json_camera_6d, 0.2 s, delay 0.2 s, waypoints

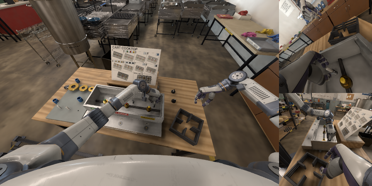R 389 66 598, -23 88 41, -89 -36 28, 17, tips 15 24 124, 15 70 125, 6 43 74, -10 40 66, -21 39 59. L 119 66 744, 7 62 78, -99 11 0, 27, tips 15 -26 124, 24 -68 126, 7 -67 126, -10 -40 66, -21 -39 63. Base. Head 0 52. Camera 1523, 0 -62 -79
{"right": {"position": [0.389, 0.066, 0.598], "rotation": [-0.399, 0.300, -0.866, -0.888, -0.362, 0.284], "gripper": 0.017, "thumb": [0.015, 0.024, 0.124], "index": [0.015, 0.070, 0.125], "middle": [0.006, 0.043, 0.074], "ring": [-0.010, 0.040, 0.066], "little": [-0.021, 0.039, 0.059]}, "left": {"position": [0.119, 0.066, 0.744], "rotation": [0.084, 0.780, -0.620, -0.994, 0.109, 0.003], "gripper": 0.027, "thumb": [0.015, -0.026, 0.124], "index": [0.024, -0.068, 0.126], "middle": [0.007, -0.067, 0.126], "ring": [-0.010, -0.040, 0.066], "little": [-0.021, -0.039, 0.063]}, "base": [0.000, 0.000, 0.000], "head": [-0.001, 0.907]}

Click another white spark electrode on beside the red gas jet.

{"right": {"position": [0.388, 0.066, 0.597], "rotation": [-0.401, 0.306, -0.864, -0.888, -0.363, 0.284], "gripper": 0.018, "thumb": [0.015, 0.024, 0.124], "index": [0.015, 0.068, 0.125], "middle": [0.006, 0.044, 0.074], "ring": [-0.010, 0.041, 0.066], "little": [-0.021, 0.039, 0.058]}, "left": {"position": [0.013, 0.036, 0.698], "rotation": [0.396, 0.718, -0.573, -0.917, 0.346, -0.201], "gripper": 0.027, "thumb": [0.015, -0.025, 0.124], "index": [0.024, -0.068, 0.126], "middle": [0.007, -0.067, 0.126], "ring": [-0.010, -0.041, 0.065], "little": [-0.021, -0.039, 0.059]}, "base": [0.000, 0.000, 0.000], "head": [-0.002, 0.907]}
